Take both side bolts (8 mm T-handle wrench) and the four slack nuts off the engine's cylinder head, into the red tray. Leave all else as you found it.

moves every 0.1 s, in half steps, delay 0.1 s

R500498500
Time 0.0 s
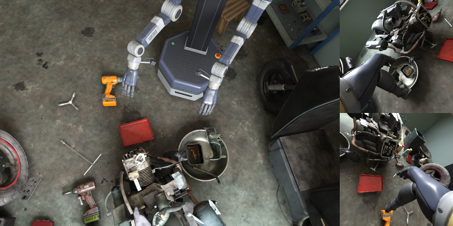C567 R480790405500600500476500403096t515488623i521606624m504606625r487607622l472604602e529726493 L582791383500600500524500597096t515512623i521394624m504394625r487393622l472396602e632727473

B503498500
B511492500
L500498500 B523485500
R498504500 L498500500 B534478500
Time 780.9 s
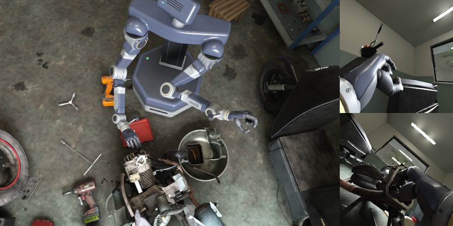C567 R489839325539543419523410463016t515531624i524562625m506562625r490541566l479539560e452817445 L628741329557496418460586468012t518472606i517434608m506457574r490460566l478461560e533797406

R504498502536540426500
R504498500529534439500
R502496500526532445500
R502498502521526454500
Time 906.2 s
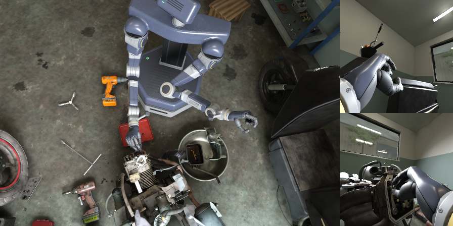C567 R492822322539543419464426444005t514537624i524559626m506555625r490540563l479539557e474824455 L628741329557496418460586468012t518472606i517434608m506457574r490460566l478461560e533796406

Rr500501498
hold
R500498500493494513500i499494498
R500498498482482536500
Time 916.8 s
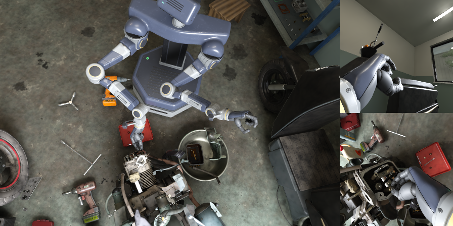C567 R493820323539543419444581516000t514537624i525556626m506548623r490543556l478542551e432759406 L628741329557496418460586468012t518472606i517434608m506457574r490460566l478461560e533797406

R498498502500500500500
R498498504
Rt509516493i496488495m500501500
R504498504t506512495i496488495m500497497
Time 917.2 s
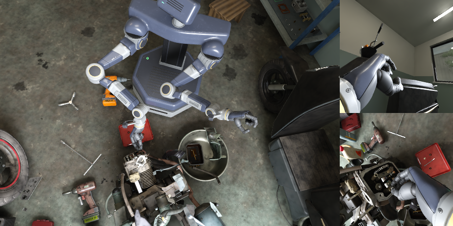C567 R492820323538544419443581516001t516539624i525558626m506550624r490543556l478542551e432758406 L628741329557496418460586468012t518472606i517434608m506457574r490460566l478461560e533797406

Rt502506498i497490496m500499499
Rt500504499i498490497m500501501
Ri498491497r500500501
Rl500500501
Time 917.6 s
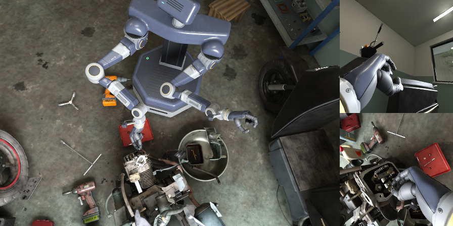C567 R492820323539543419444581516002t517537624i524559626m506549623r490543556l478542551e432758406 L628741329557496418460586468012t518472606i517434608m506457574r490460566l478461560e533797406

Rm500501500
Rt501507497m500500499
Rt501510497i498491497m500499499l501500500
R500498504t501508497i499492497r500500499
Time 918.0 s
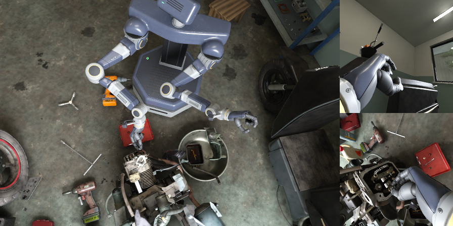C567 R492820323539543419444581516002t516537624i524558626m506550623r490543557l478542552e432758406 L628741329557496418460586468012t518472606i517434608m506457574r490460566l478461560e533797406

R497496506t502510497i498491497
R497494508
R495494510t503511497m500498500
R495492511t503510497i498490497
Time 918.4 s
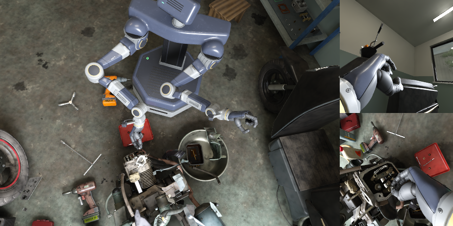C567 R492820324539543419444581516001t516538624i524558626m506549623r490543556l478542551e431758407 L628741329557496418460586468012t518472606i517434608m506457574r490460566l478461560e533797406

R494492513500502496500m500499499
R495492511508512481500
R495496508519522460500
R495496508529532439500
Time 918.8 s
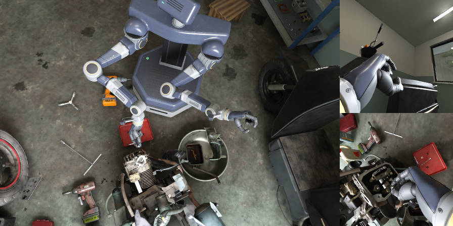C567 R491818327539543418450584520000t516538624i524559626m506548622r490543556l478542551e429758409 L628741329557496418460586468012t518472606i517434608m506457574r490460566l478461560e533797406

R495494508537540424500
R495494508539542416500t502510497i498489496
R495494510540544414500t502512496i498488496m500499500
R495494510539544416500t503514495i498487495m500498499
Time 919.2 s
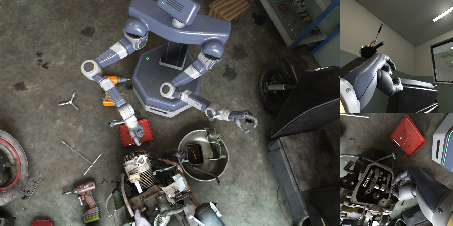C567 R490818328539543419508586550000t515538624i524558626m506548622r490543556l478542551e424768417 L628741329557496418460586468012t518472606i517434608m506457574r490460566l478461560e533797406

R497496510539544416500
R497496512539544416500t504515495i497486495m500498500
R495494511539544416500t505514495
R495494510539544416500
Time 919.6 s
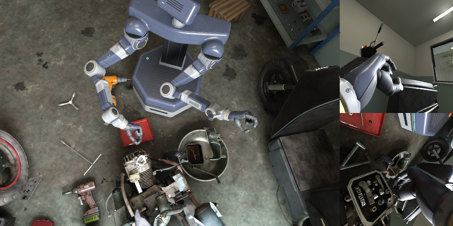C567 R488817330538543418571543556000t514539623i525558626m506547622r490543556l478542551e425784427 L628741329557496418460586468012t518472606i517434608m506457574r490460566l478461560e533797406

R497496510539544416500
R497496510539544416500t505511497m500500499
R497496512539544416500t505509497i496487495m500501500l500500499
R499496512537544416500t504508497i496488495
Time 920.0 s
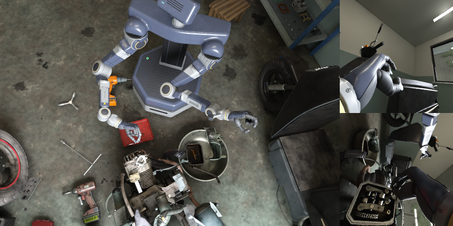C567 R487816332539544419592473529000t515539624i525558626m506547622r490543556l478542551e431801439 L628741329557496418460586468012t518472606i517434608m506457574r490460566l478461560e533797406

R499494510537544416500t503506498i497491496m500502501
R497494510539544416500t504508497i498490496
R497496512539542420500t504511497m500501501
R499496510532536433500t504513496i498489496m500499500e585540554
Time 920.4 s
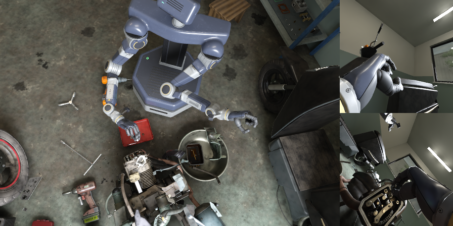C567 R486815335539543419558420486000t515537624i524558626m506547622r490543556l478542550e446816454 L628741329557496418460586468012t518472606i517434608m506457574r490460566l478461560e533797406

R501496506524528450500t504514495i497488496m500498499
R502496504513514473500t504512496m500499499r500501500
R500498502503504492500t503510496i497488496
Rt503508497i498489496m500502501
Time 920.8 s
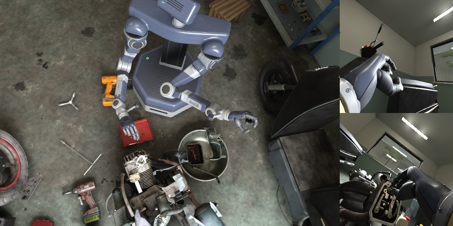C567 R486814336539543419519410461000t516538624i524558626m506547622r490543556l478542550e460822463 L628741329557496418460586468012t518472606i517434608m506457574r490460566l478461560e533797406

Rt503510497i498488496m500501501
R502502500
R508516505503496506500m500499500
R513534509509492511500
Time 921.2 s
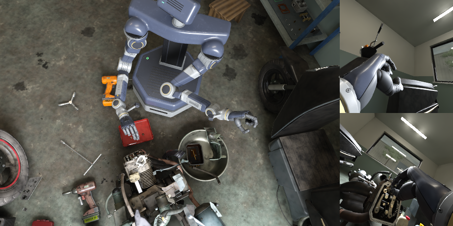C567 R486815336539543418519410462000t515538624i524558626m506547623r490543556l478542550e460822463 L628741329557496418460586468012t518472606i517434608m506457574r490460566l478461560e533797406

R519554514512488515500
R526572519516486520500t503509497i498490496m500502500
R525580525518484522500t503507498i498491497m500503501l500500501
R523578529520484522500
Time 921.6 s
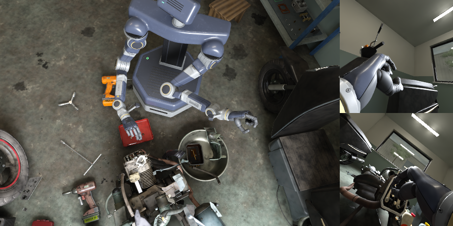C567 R490827339540554426532416456000t515537624i525557626m506547622r490543556l478542550e456820463 L628741329557496418460586468012t518472606i517434608m506457574r490460566l478461560e533797406

R517578530520484520500t504509497m500500501
R515578532520484520500t504510496i497489496m500498499
R512578536522484521500t504511496
R508576539522486519500t503512496m500498499e467484492
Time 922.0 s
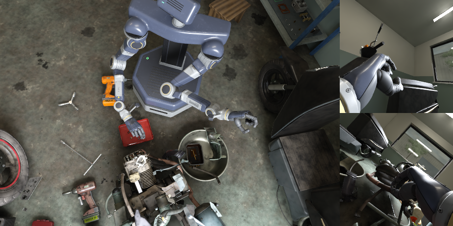C567 R494845346538570440550429449000t516538624i524558626m506548623r490543556l478542551e449817463 L628741329557496418460586468012t518472606i517434608m506457574r490460566l478461560e533797406

R504576541522486519500t503510497m501500500l501500500e471484493
R501574542522486521500t503511497e467480488
R499574544524488521500t503513496i498488495m500499499
R495572546524488519500t503511497i498488496m499500500
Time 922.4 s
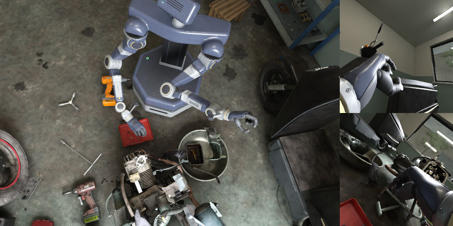C567 R495862355532584456565447445000t516538624i524558626m506547623r490543556l478542551e442813462 L628741329557496418460586468012t518472606i517434608m506457574r490460566l478461560e533797406

R491570549524488519500
R486568551524490521500
R484564553524490521500t504506498i497491497m501502501
R482564554524490519500e475476471
